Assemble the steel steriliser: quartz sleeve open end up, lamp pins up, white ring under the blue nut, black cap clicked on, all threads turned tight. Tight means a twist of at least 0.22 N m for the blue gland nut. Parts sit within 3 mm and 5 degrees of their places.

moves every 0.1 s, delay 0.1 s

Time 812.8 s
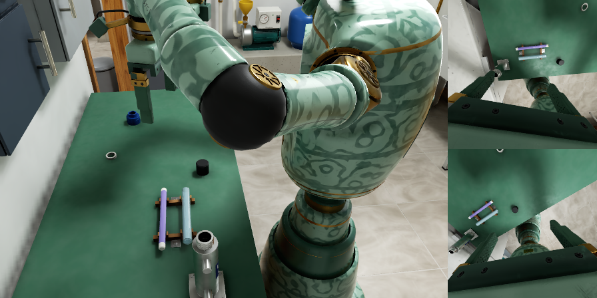C538 R482590468500600500523500597110e521535529 L472582386499600500523501597110e507548326

hold
B500497501
B501491502
L501499501 B501482504
R501500503 L501499503 B502472507
B503464509
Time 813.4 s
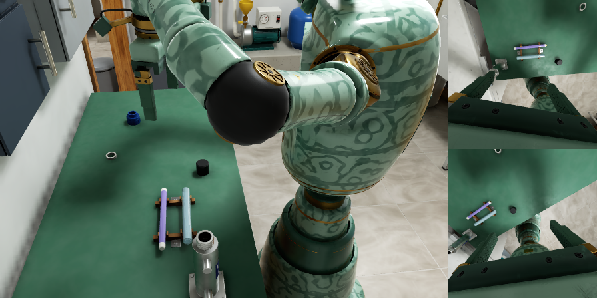C538 R483590472500600500522500598110e521535533 L473582390499600500522500598110e508548330

B503457511
B504450512
B505445514
B505441515
B505438515
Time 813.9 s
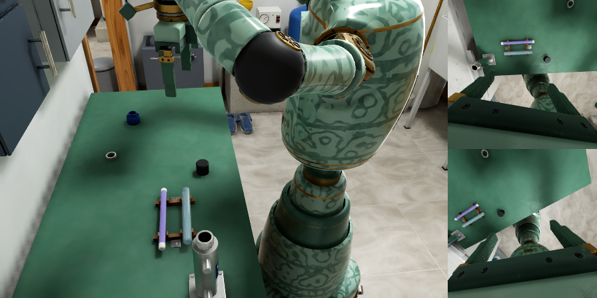C538 R485590494500600500518500598110e520535555 L479582412499600500517500599110e516548352

B505437515
B505438515
B505440515
B504443514
B504448513
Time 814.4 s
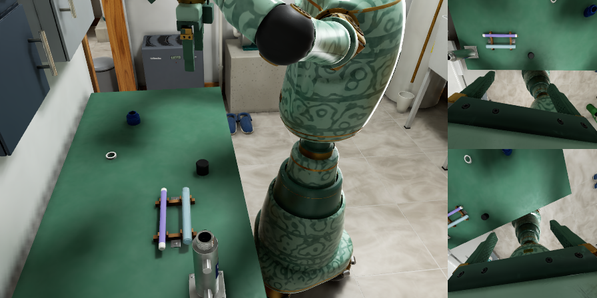C538 R486590522500600500512500599110e518535585 L485582440499600500511501599110e526548382

B504454511
B503461509
B502469507
B501478506
B501488503
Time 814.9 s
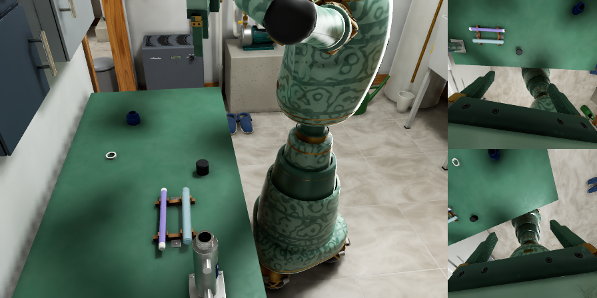C538 R486590541500600500508500600110e515535606 L488582459499600499508501600110e531548403

hold
hold
hold
hold
hold
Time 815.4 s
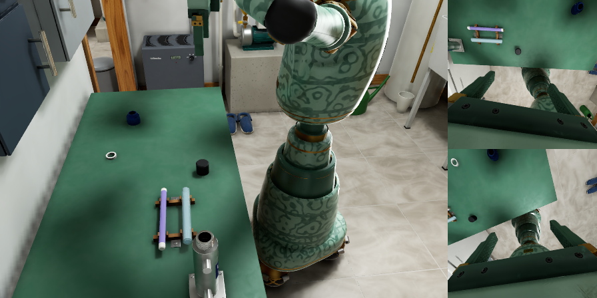C538 R486590542500600500508500600110e515535609 L488582459499600500507500600110e532548406

R500499500
hold
hold
hold
L500510498500506497500
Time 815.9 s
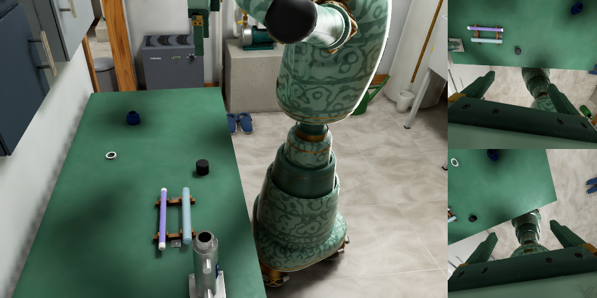C538 R486590542500600500508500600110e515534608 L488582460499600500507500600110e532548406

L498524494499512493500
L496541489497521488500
L495553486495528485477
L494560484493531484500
L493561483491532485460
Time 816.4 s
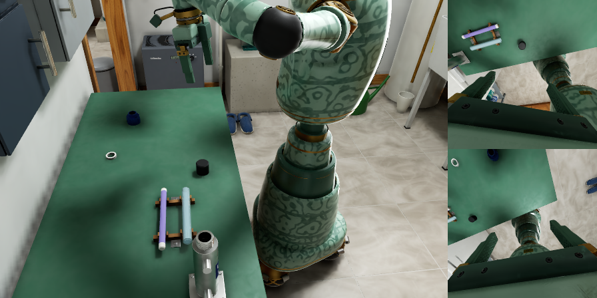C538 R486590542499600500508500600110e515534608 L486602454518598491542501591092e527556407

L493561482489533486477
L492560481488533487478
L490560480486533489500
L489560480484532492500
L488559481484532495500
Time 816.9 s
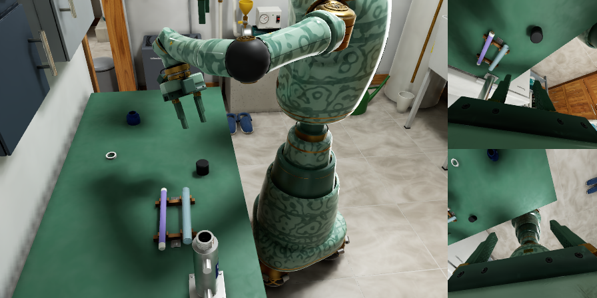C538 R486590542499600500508500600110e515534608 L482636444527585454587499549046e514572415

L487557482485529496500
L487553483489521498500
L488546485493513501500
L491534489497507502500
L494520493
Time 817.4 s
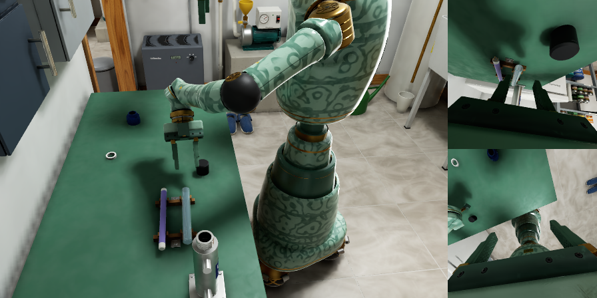C538 R486590542499600500508500600110e515534608 L475665434510570430599498512046e512595422

L496509497
hold
hold
hold
hold
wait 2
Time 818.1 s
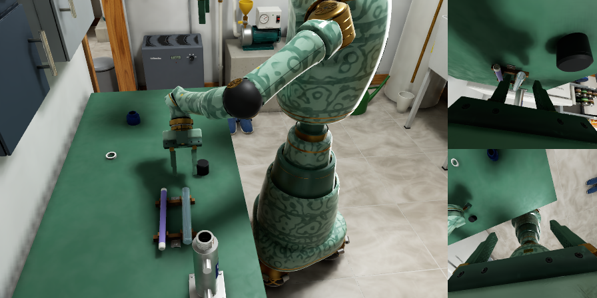C538 R486590542500600500508500600110e515534608 L474669433508571430599500511046e513599422

L501503496
L501507491
L501512485
L501515481500501500500
L502513483
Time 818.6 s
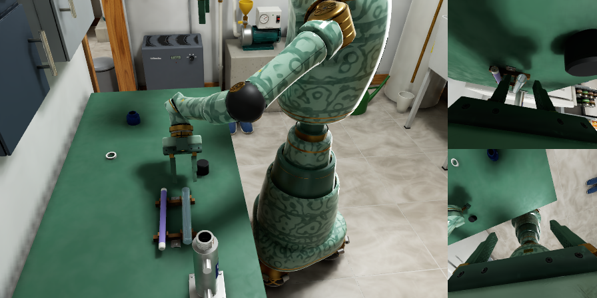C538 R486590542500600500508500600110e515534608 L474673428508571430599500511046e515601421

L501508489
L501504495
hold
hold
L500499500500500500460
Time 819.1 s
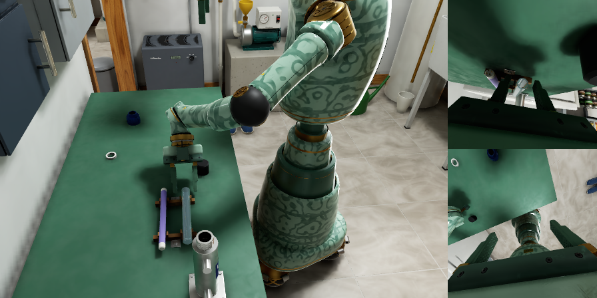C538 R486590542500600500508500600110e515534608 L475676424507571430599500510046e518603420

L500499500500500500460
L500500500500500500469
hold
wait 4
L501499501
hold
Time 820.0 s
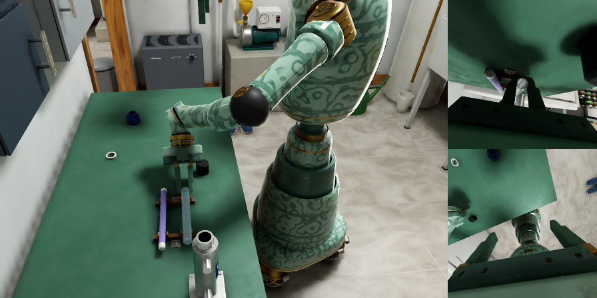C538 R486590542500600500508500600110e515534608 L474676424507571430599500510022e518603420

hold
hold
L501491500
L502481498501499500500
L506469493506493501500
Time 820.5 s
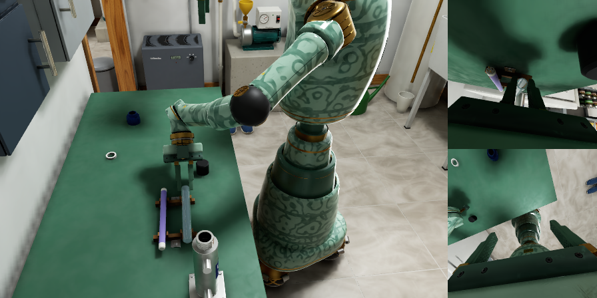C538 R486590542500600500508500600110e515535608 L475674424507571430600500510022e518602419

L511460487513487502500
L514460481518482504500
L516463478521478506500
L516464478522477508500
L515463478521477510500
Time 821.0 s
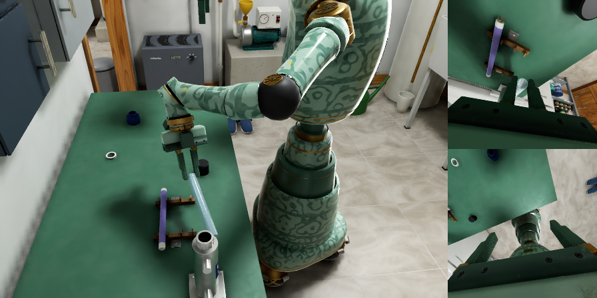C538 R486590542500600500508500600110e515535608 L482654415517589459592501539022e530588404

L515462477520477512500
L514462477519477513500
L512461476518477515500
L511461476517477517500
L511461475515478518500
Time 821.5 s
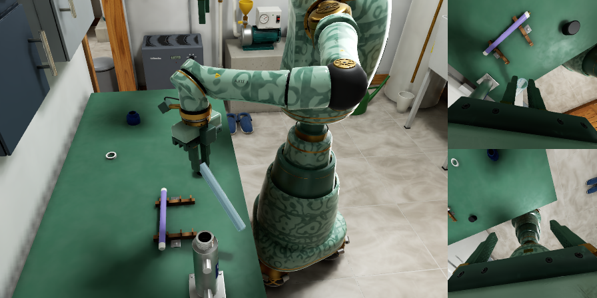C538 R486590542500600500508500600110e515535608 L489634403501600499566500575022e557575392

L510460474513478519500e552488499
L510460474511478520500e551493503
L510460473509478521500e549497506
L510459471507477522500
L510458470506478523500
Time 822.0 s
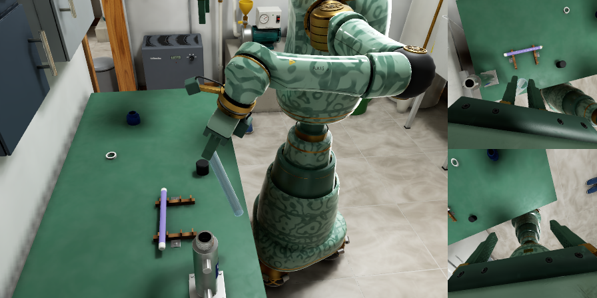C538 R486590542500600500508500600110e515535608 L495612388460591512529500596022e585569392

L512457468504480521500
L514456466502482519500
L514459467501487513500e517505507
L514464471500493507500
L511474478499497503500
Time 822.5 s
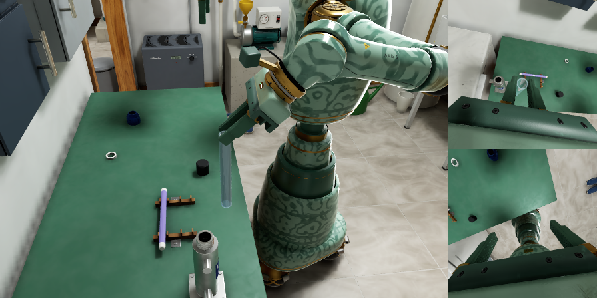C538 R486590542500600500508500600110e515534608 L502589370430572499498499600022e604571398

L507484486
L503492494
L501497499
hold
hold
hold
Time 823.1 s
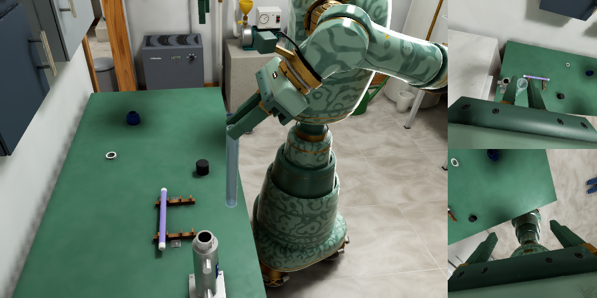C538 R486590542500600500508500600110e515534608 L505583365430571497496500600022e604569398

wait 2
L497500497
L494501492
L489503487
L485504483
L483505481
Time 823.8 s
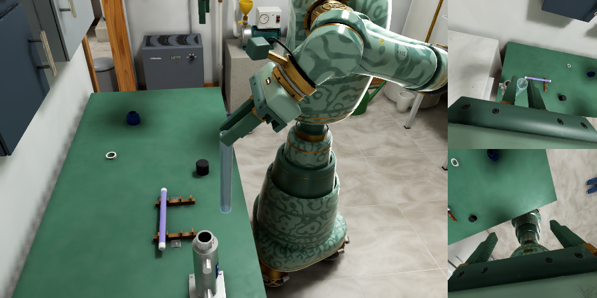C538 R486590542499600500508500600110e515534608 L501584361430571498497500600022e600569396

L483505481
L484506483
L487508485
L493510491
L498511497
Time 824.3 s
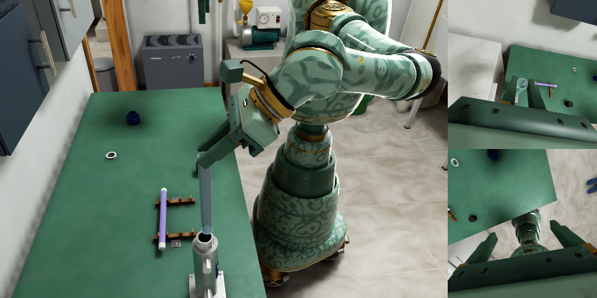C538 R486590542499600500508500600110e515534608 L493588352430571498497500600022e589570393

L501509500
L501505500
hold
hold
hold
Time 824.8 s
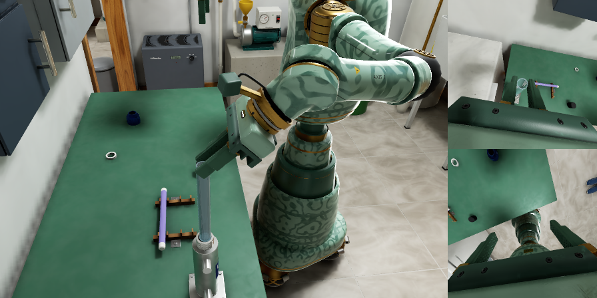C538 R486590542500600500508500600110e515534608 L492592351429571497496500600022e589571393

L501507501
L501516501
L501528500e503508500
L500538500e504512501
L500542500e504509501
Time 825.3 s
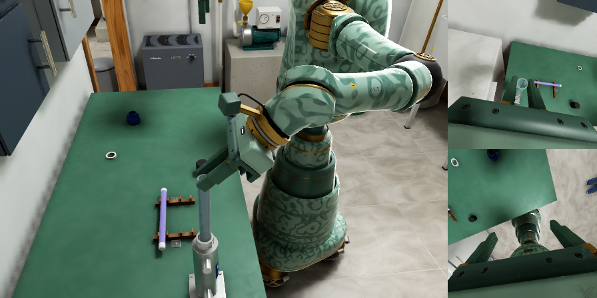C538 R486590542500600500508500600110e515534608 L492601351429571497496500600022e590572393

L501543500e503507501
L502543500e502508501
L502543500
L501537500
L501531500
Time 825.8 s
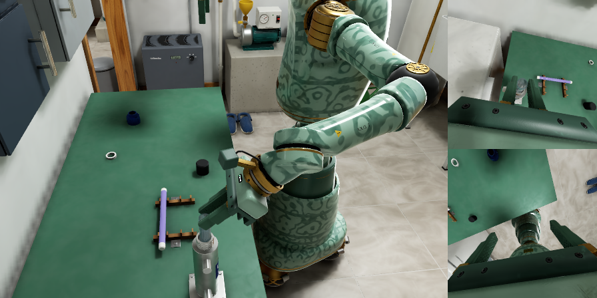C538 R486590542499600500508500600110e515535608 L492625352429571498497500600022e591578393

L502519500
L502508499
L502503499
hold
hold
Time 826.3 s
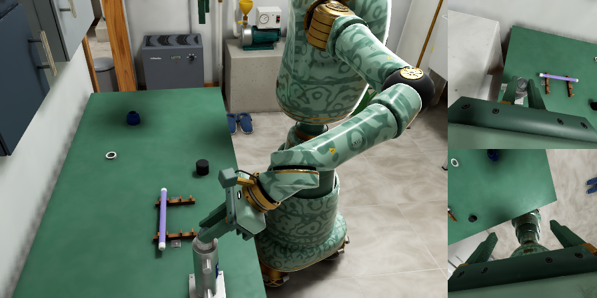C538 R486590542500600500508500600110e515535608 L492633352429571498497500600022e590580393

hold
L502499499500499500524
hold
hold
hold
hold
